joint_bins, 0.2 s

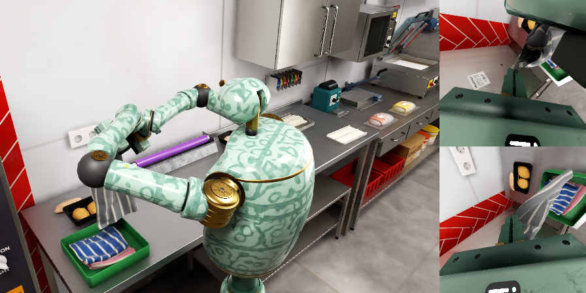R joints 102 16 -93 102 89 -102 37, 521 -13 423, 70 1 -72, -71 11 -69, 4. L joints 109 26 -94 103 -148 102 132, 539 90 466, 69 6 -72, -72 11 -68, 2. Torso joints 584. Base. Camera -271 948 1105, 33 -81 -48, -92 -39 3

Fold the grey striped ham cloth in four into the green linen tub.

125 119 129 107 126 132 121 11 122 129 131 113 133 115 114 2 128 128 128 128
